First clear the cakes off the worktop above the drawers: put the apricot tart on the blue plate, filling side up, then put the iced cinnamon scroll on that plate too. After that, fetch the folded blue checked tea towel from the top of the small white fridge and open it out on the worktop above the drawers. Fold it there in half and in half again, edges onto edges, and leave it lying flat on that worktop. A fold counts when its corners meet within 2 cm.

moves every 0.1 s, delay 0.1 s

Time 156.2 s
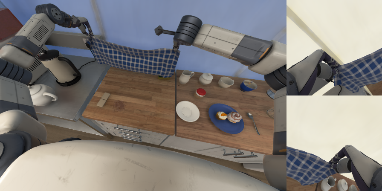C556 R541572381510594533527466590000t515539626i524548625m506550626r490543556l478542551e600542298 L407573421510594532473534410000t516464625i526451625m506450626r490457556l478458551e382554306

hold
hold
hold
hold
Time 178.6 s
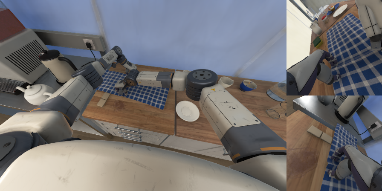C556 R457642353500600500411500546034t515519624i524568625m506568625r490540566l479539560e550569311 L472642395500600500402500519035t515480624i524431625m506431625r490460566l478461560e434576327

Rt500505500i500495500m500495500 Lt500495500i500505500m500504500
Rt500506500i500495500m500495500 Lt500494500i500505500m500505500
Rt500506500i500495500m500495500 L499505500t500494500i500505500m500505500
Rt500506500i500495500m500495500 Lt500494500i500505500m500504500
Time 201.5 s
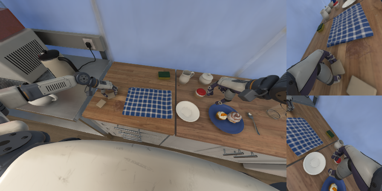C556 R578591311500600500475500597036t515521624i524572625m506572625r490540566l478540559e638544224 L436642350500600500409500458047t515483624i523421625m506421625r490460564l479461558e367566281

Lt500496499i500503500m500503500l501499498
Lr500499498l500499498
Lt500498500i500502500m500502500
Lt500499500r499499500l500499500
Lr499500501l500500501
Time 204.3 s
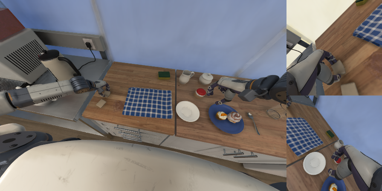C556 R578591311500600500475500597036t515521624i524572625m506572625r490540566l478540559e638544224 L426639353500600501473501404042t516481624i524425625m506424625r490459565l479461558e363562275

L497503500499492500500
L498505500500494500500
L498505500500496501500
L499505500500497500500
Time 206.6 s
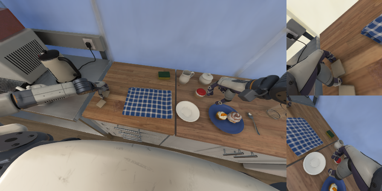C556 R578591311500600499475500597036t515521624i524572625m506572625r490540566l478540559e638544223 L425641353500600500489500401066t515494625i524413626m506413625r490459566l478461559e364564275

L504468500500504500500
L511476502500509500500
L518487503500514500500
L522495504500518500500
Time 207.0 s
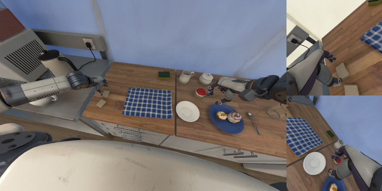C556 R578591311500600500475500597036t515521624i524572625m506572625r490540566l478540559e638544224 L426631353500600500485500401066t515494625i524413626m506413625r490459566l478461559e363560274

L522497504500519500500
L523497503500520500500
L522498503500520500500e506503513
L523497503500520500500
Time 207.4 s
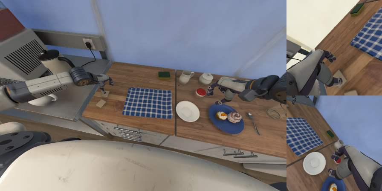C556 R578591311500600499475500597036t515521624i524572625m506572625r490540566l478540559e638544223 L435628354499600500459500409066t515494625i524413626m506413625r490459566l478461559e364563278

L523497504500519500500
L523498503500519499500
L522498503500519499500
L522497503500519500500
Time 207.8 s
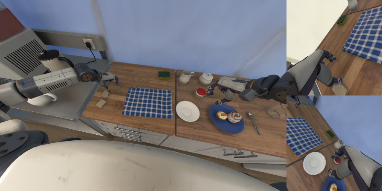C556 R578591311500600499475500597036t515521624i524572625m506572625r490540566l478540559e638544224 L444627356500600500436500423066t515494625i524413626m506413625r490459566l478461559e367565284

L523497503500519500500
L523497503500519500500
L522497504500520500500
L522497503500520500500
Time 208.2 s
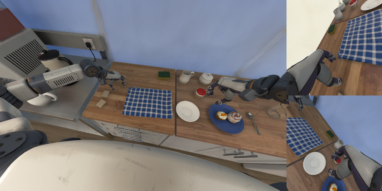C556 R578591311500600500475500597036t515521624i524572625m506572625r490540566l478540559e638544224 L452626357500600500420500440066t515494625i524413626m506413625r490459566l478461559e372568290

L523498503500520500500
L523498503500519500500
L522498503500519500500
L522498503500519500500
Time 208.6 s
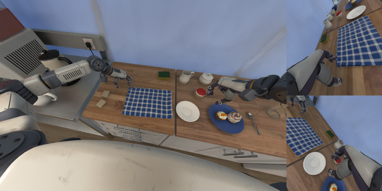C556 R578591311500600500475500597036t515521624i524572625m506572625r490540566l478540559e638544224 L462625358500600500406500467066t515494625i524413626m506413625r490459566l478461559e379571298

L522499503500519500500
L521503501500517500500
L519507500500515500500
L517510498500513500500
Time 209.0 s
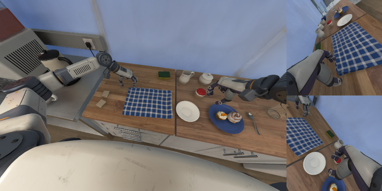C556 R578591311500600499475500597036t515521624i524572625m506572625r490540566l478540559e638544224 L470624359500600500401500489066t515494625i524413626m506413625r490459566l478461559e387574305

L515511498500512500500
L512511497500509500500e512503508
L510509498500507500500
L505505499500504500500
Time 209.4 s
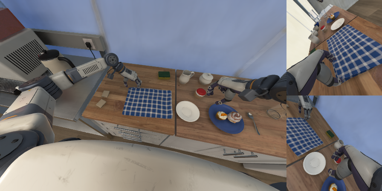C556 R578591311500600499475500597036t515521624i524572625m506572625r490540566l478540559e638544224 L477629359500600500400500508066t515494625i524413626m506413625r490459566l478461559e393577309

hold
hold
hold
L501502500t500488500i500511500m500512500
L502507500
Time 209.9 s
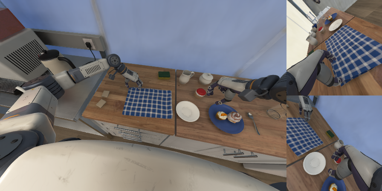C556 R578591311500600500475500597036t515521624i524572625m506572625r490540566l478540559e638544224 L478630358500600500401500511066t515494625i524413626m506413625r490459566l478461559e394577310

L504513500t500494500i500506500m500507500
L505518501t500492499i500503499m500503499
L505519501t500498500i500503500m500502500
L504517500t500492499i500506499m500505499l501500499
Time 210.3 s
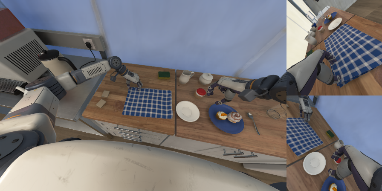C556 R578591311500600500475500597036t515521624i524572625m506572625r490540566l478540559e638544224 L479634359500600500401500511046t515484625i524422625m506423625r490459566l478461559e396579311

L502511500t500501500i500502500m500501500l501500500
L501506500t500501500
L501504500m500499501l500500501
L501503500
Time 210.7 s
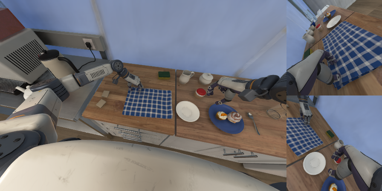C556 R578591311500600500475500597036t515521624i524572625m506572625r490540566l478540559e638544224 L480639359500600500401500511039t515480624i524426625m506426624r490459566l479461559e397582311

L500503500
L500503500
L500504500
L500504500
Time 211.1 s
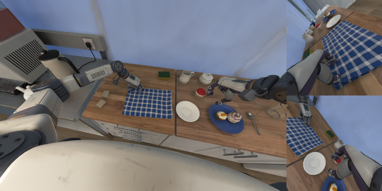C556 R578591311500600500475500597036t515521624i524572625m506572625r490540566l478540559e638544223 L481641359500600500401500511041t515481624i524426625m506425625r490459566l479461560e398582310

Lm500499500
hold
hold
Lt500495500i500504500m500504500
L499503500
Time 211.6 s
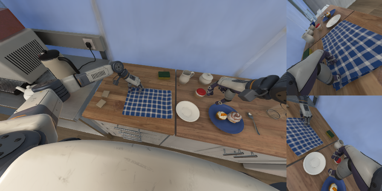C556 R578591311500600500475500597036t515521624i524572625m506572625r490540566l478540559e638544224 L481641359500600500401500511041t515481624i524426625m506426625r490459566l479461560e398582311

Li500504500m500504500
Lt500496500i500504500m500504500
Lt500496500i500504500m500504500
Lt500496500i500504500m500504500
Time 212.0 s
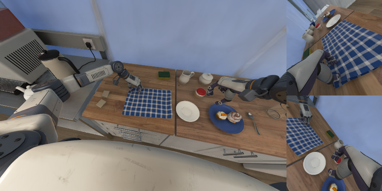C556 R578591311500600500475500597036t515521624i524572625m506572625r490540566l478540559e638544224 L481641359500600500401500511033t515478624i524431625m506430625r490459566l479461560e398582311

Lt500495500i500504500m500504500
Lt500495500i500504500m500505500
Lt500494500i500504500
Lt500494500i500504500m500505500
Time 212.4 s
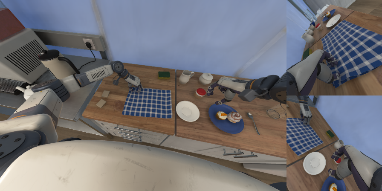C556 R578591311500600500475500597036t515521624i524572625m506572625r490540566l478540559e638544224 L481641359500600500401500511027t515476625i524435625m506433625r490459566l479461560e398582311

Lt500493499i500504500m500505500
Lt501498499i500504500m500505500
Li500504500m500506499
Li500505500m500506499
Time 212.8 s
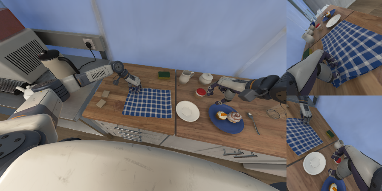C556 R578591311500600500475500597036t515521624i524572625m506572625r490540566l478540559e638544224 L481641359500600500401500511020t515474624i524441625m506437626r490459566l479461560e398582311

L499503500i500505500m500506500
Lt500499500i500505500m500505500
Li500505500m500505500
Li500505500m500501499
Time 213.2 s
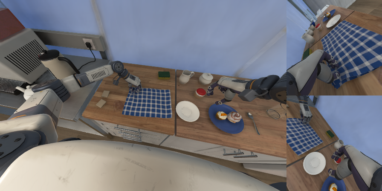C556 R578591311500600500475500597036t515521624i524572625m506572625r490540566l478540559e638544224 L481641359500600500401500511016t515475624i524446625m506442626r490459566l479461560e398583311

L498504500500500500500i500505499
Lt500496500i500503499m500502499
Lt501485497i498505498m499508498r500500499l500500499
Lt503474492i497509496m499513495r500500497l501500497
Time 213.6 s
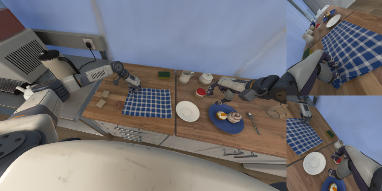C556 R578591311500600500475500597036t515521624i524572625m506572625r490540566l478540559e638544224 L481641359500600501401500511012t515474624i524451625m506443625r490459566l479461560e398583311

Lt504466486i496513493m499516492
Lt503472488i496513494m499512493r500500497
Lm499509495r500500497l501500497
Lt504473488i497516493m497509495
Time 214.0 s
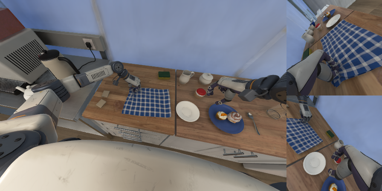C556 R578591311500600500475500597036t515521624i524572625m506572625r490540566l478540559e638544224 L481642359500600501401500511000t514465623i521452624m508452622r490459563l479461557e398583310

L500503500t504472488m497511495r500500497
Lt504471488r500500497l500500498
Lt504470487m497512494l500500498
Lm498512494r500499497
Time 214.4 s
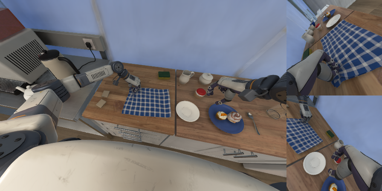C556 R578591311500600500475500597036t515521624i524572625m506572625r490540566l478540559e638544224 L481641359500600501401500511000t515465623i523453624m507453623r491460559l479461554e398583311

Lt504470487l500499499
Ll500499499
Lr499499499
L500501501t504470486m499512493l500499499
L500496501r499499499
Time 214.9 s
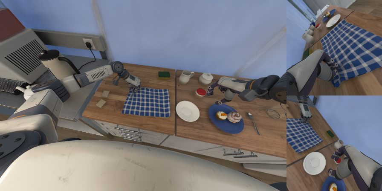C556 R578591311500600500475500597036t515521624i524572625m506572625r490540566l478540559e638544224 L481641359500600501401500511000t514464623i524453625m505454623r490458557l479460552e398583311

L501491501r500499499l500499499
L501487502l500499499
L501485501t504469486
L501486501r500499500
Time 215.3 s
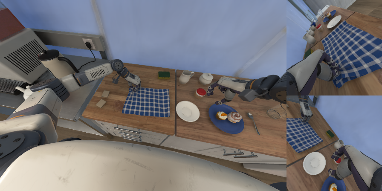C556 R578591311500600499475500597036t515521624i524572625m506572625r490540566l478540559e638544223 L481639359500600500401500511000t515464623i524453625m506454623r490458556l478459551e397582311

L501489501
hold
hold
L500500500
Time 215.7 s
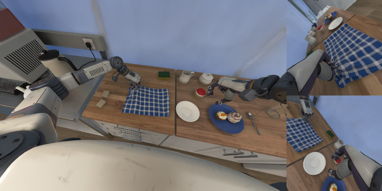C556 R578591311500600500475500597036t515521624i524572625m506572625r490540566l478540559e638544224 L481634359500600500401500511000t515464623i524453625m506454624r490457556l478458551e397580311

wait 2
L500500500500500503500
L501501501500500506500
L502501502501500510500
L502501502502500512500
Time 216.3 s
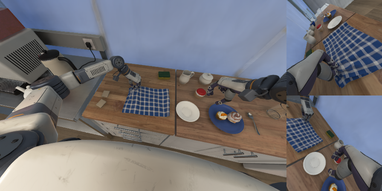C556 R578591311500600500475500597036t515521624i524572625m506572625r490540566l478540559e638544224 L481634360495600500401495511000t515464623i524453625m506454624r490457556l478458551e398579312

L502500503502500514500
L502502502502500515500
L501502503501500514500
L501501502501500512500
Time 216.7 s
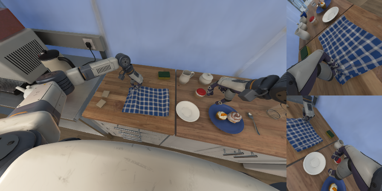C556 R578591311500600499475500597036t515521624i524572625m506572625r490540566l478540559e638544224 L481635361476597503404476511000t515464623i524453625m506453624r490457556l478458551e404577317

L501503501501500507500
L501507499
L500510497500501498500
L500509497499501496500
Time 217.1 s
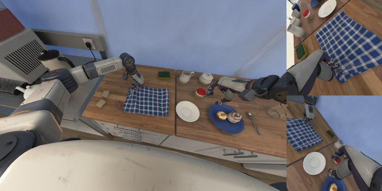C556 R578591311500600499475500597036t515521624i524572625m506572625r490540566l478540559e638544224 L481636361468595504406468511000t515464623i524453625m506453624r490457556l478458551e407576319

L500507498499500495500
L500506499499500494500
L499505499499500491500e489503493
L498504499499500489500
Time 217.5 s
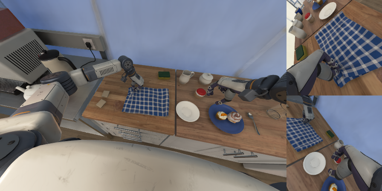C556 R578591311500600500475500597036t515521624i524572625m506572625r490540566l478540559e638544224 L482639360475597503404475512000t514464623i524453625m506454624r490457556l478458551e406578317

L498503499499500489500
L498504499498500489500
L498504500498500490500
L498504501499500492500
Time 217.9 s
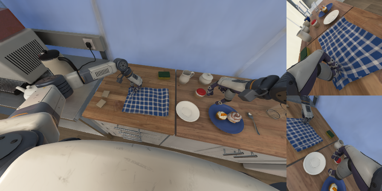C556 R578591311500600500475500597036t515521624i524572625m506572625r490540566l478540559e638544224 L482640360490599501401490512000t514464623i524453625m506454624r490457556l478458551e402580314

L499502501500500495500
hold
hold
hold
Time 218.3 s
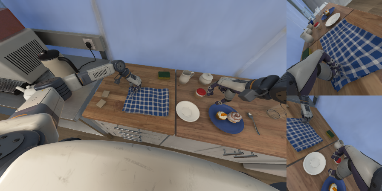C556 R578591311500600500475500597036t515521624i524572625m506572625r490540566l478540559e638544224 L482641360496600501401496512000t514464623i524453625m506454624r490457556l478458551e400582312

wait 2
Lt504472488i495513494m499510494l500500501
Lt502486495i499499500m500497499r500501502
Lt501508500i501481502m500485501r500502506l501502505
Lt500519501i500473501m501472502l501502508
Lt500524501i500474499m500475501
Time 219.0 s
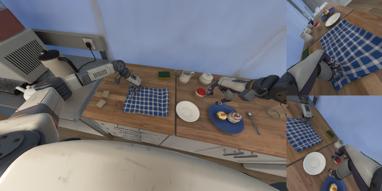C556 R578591311500600500475500597036t515521624i524572625m506572625r490540566l478540559e638544224 L481641360496600501401496512000t515462623i524449626m506449623r490458558l478459552e400582312

Lt500515501i499483498m500483501r500500502l500501504
Lt500505500i499487498m500492500r500500502
Li500496500m500497500r500500502
Li500500501m500499500r500500502
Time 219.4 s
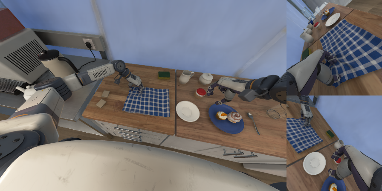C556 R578591311500600500475500597036t515521624i524572625m506572625r490540566l478540559e638544224 L482641360496600501401496512045t515483624i523423624m506424625r490459563l478461559e400582312

Lr500500502
hold
Li500501500m500499501r500501501
Lr500501501
Lm501499501
